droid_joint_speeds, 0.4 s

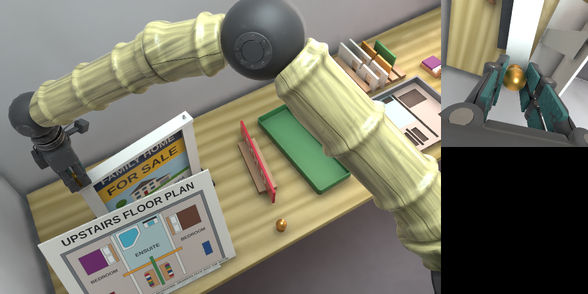R joints 131 7 21 76 -24 -60 142, 894 -133 325, 0 -1 -100, -86 51 0, 28. Torso joints 689. Base. Camera 310 143 1144, 31 -49 -81, -89 -46 -6

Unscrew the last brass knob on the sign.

[-0.13, 0.26, 0.41, 0.00, -0.49, -0.16, -1.79, 1.00, -0.002, 0.000, 0.000, 0.000]
